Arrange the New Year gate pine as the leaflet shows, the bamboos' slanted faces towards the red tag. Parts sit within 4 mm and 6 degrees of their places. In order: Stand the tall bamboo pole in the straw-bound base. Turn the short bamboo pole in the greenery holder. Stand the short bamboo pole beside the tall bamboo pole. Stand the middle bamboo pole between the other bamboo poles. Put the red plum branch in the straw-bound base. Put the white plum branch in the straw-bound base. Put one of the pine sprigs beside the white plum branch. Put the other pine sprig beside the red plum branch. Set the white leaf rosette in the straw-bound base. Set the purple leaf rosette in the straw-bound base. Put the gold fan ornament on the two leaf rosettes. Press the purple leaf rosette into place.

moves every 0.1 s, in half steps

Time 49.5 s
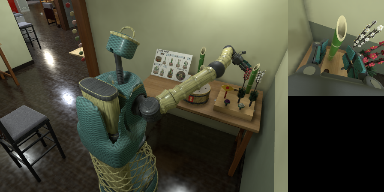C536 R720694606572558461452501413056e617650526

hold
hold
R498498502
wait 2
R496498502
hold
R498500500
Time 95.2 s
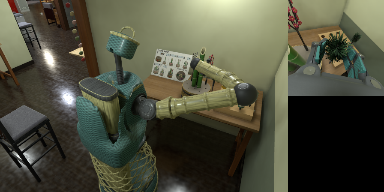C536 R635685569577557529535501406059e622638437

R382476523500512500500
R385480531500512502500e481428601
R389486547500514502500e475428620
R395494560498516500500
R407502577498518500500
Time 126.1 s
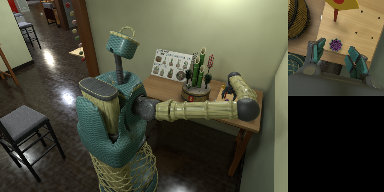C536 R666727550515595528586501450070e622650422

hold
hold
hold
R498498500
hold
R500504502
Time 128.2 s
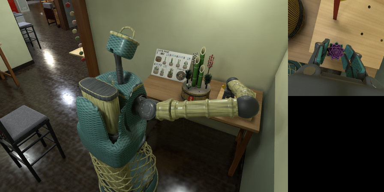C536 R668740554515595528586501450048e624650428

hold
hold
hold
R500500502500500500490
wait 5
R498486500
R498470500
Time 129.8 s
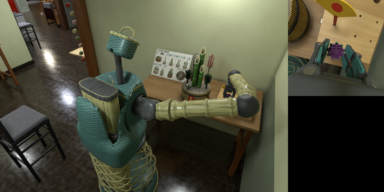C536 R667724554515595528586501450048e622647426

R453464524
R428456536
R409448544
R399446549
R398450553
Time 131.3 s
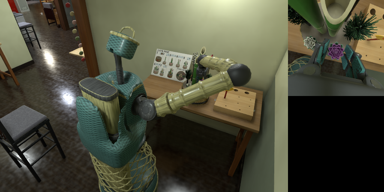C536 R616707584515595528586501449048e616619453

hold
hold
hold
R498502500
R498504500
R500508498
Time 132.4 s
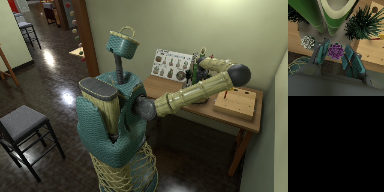C536 R616712584515595528586501449048e617620453

R500502500
hold
hold
hold
R498508500
R498518500
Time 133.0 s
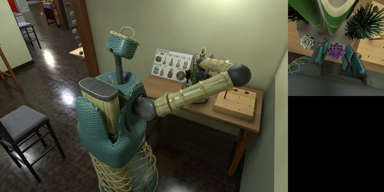C536 R616713584515595528586501449048e617620454

R500530500
R500536500
R500538500
R498536500502500500500e511518507
R498528500
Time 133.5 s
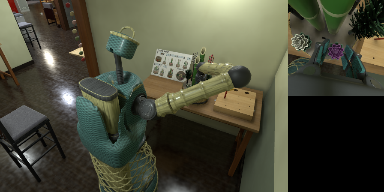C536 R616723584515595528586501449048e619623456

R500518500500500500510
R498508500
hold
hold
hold
hold
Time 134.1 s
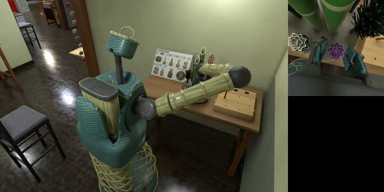C536 R616725584515595528586501449058e619624457

R498486496
R497472490
R504460481504500498500
R517456476506500497500
R542468466509498495500
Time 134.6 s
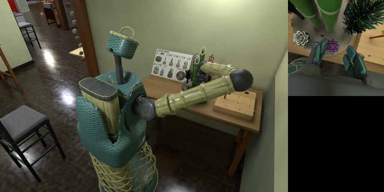C536 R617717580516594531586501449058e618624449

R566486461513498492500
R591502458519500490500
R610514460524500485474
R617526467526500485500
R616534477526500485500
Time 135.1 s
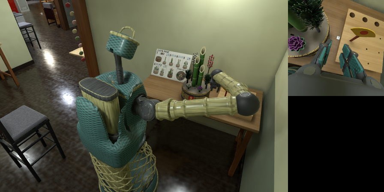C536 R643718569526584548587502451034e620643425

R607540486524500485500
R594538494522500485500
R573536503517500488500
R552532509513502492500
R530524514
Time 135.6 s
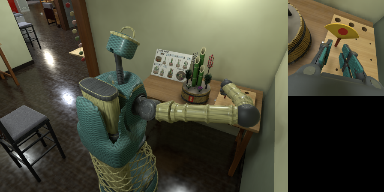C536 R667729568534571562587501451032e622656418

R514516514
hold
hold
hold
hold
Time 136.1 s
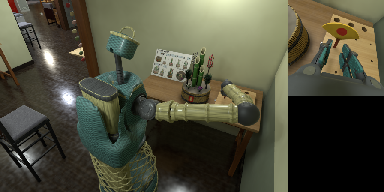C536 R668731569535570562587501450032e623656421

R498500502
hold
hold
hold
R505508509
R510520519
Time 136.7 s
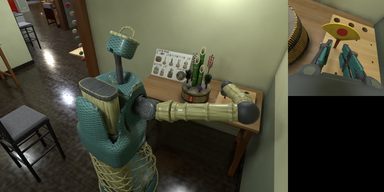C536 R669732571535570562587501450032e624655422

R515530526
R514534530
R511528525
R508518517
R505506507
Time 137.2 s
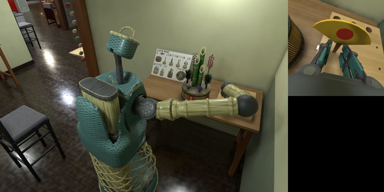C536 R673739577534571562587501450032e626653433

hold
R498498500
R498500500500500500468
R498500500
hold
hold
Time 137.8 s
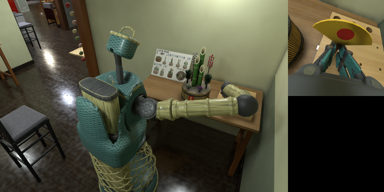C536 R673740577534570562587501450011e627653433

hold
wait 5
R498486500
R498470500
R498450500
R498434502
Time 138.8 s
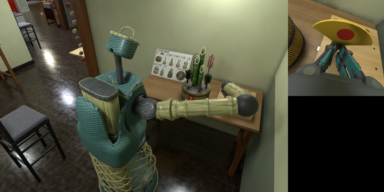C536 R673734577534570562587501450011e625651432

R498424500e490486481
R492420501
R480418499
R463416497500502498500
R438416492
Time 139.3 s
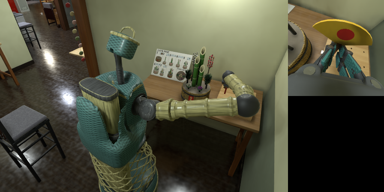C536 R670714576535570562587501450011e622646426

R418420488
R408424490
R404428492500502502500
R397436501e493494491
R392450510e499490506
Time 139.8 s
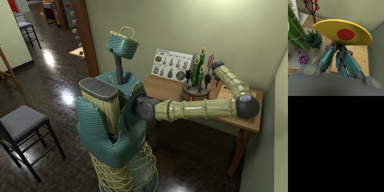C536 R643691574536570562586501449011e618643419

R392474526e498466529
R394494542e496444551
R398518555e499440573
R407534560
R427550556500498502500
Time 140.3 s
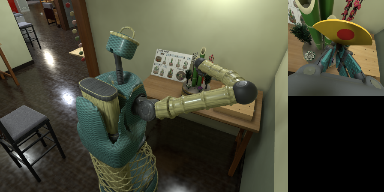C536 R616692586536570561586501449011e618629434

R445556545
R465558529
R482554516500498500500
R493540507
R496526502
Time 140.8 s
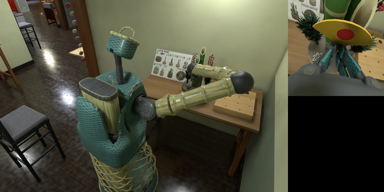C536 R607706593535571562586501450011e620627448

R498512500
hold
hold
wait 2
R498502498
R498506498
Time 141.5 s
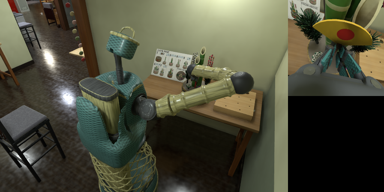C536 R607708593535571562586501450011e620628449

R500510500
R500512500
R498512500
R498510500
R500508500
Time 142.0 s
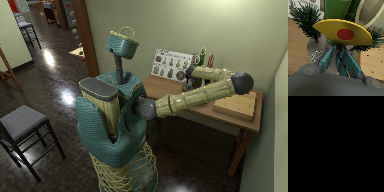C536 R607711593535571562586501450011e621630450

R500506500
hold
hold
R498500500
R498508500
R500518500
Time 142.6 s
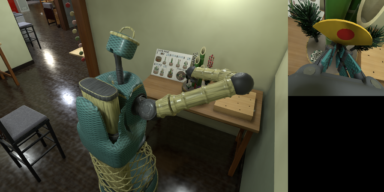C536 R607712593535571562586501450011e622630450

R500528500
R500536500502498500500
R498540500
R498536500
R498528500
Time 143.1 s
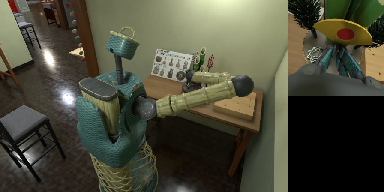C536 R607722593534570562587502450011e624635453

R498518500498500500510
R500508500498500500506
hold
hold
hold
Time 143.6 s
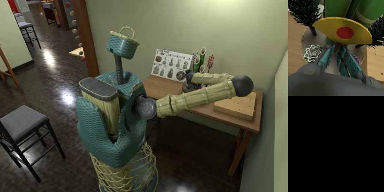C536 R607725593534571562587501450017e625636454

hold
R493490493
R490478483
R482462468
R474448457
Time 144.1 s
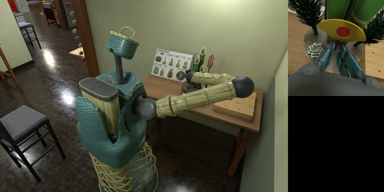C536 R606721590534571562587501450017e623635448

R472434453
R474426455500500500540
R477418459500500500540
R477414463498500500540e478488442
R482424470498500498527
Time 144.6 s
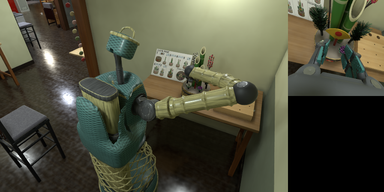C536 R598699577534570562587502451056e618632431

R487438477
R490458485e493502479
R493476491e500512488
Re503510496
R500496500
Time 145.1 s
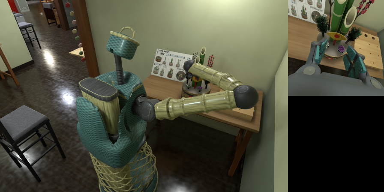C536 R596689573535570562587501451060e616633425

hold
hold
hold
hold
hold
hold
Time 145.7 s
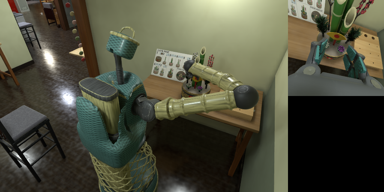C536 R596689573535570562587500451060e616633425

hold
hold
hold
hold
hold
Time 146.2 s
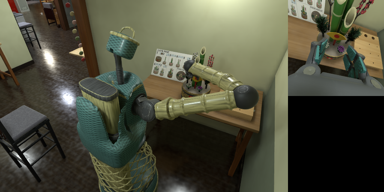C536 R596689573535570562587500451060e616633425

hold
hold
hold
hold
hold
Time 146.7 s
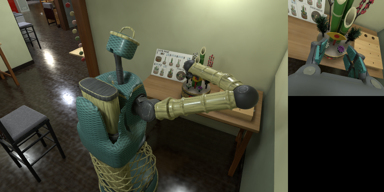C536 R596689573535570562587500451060e616633425

done
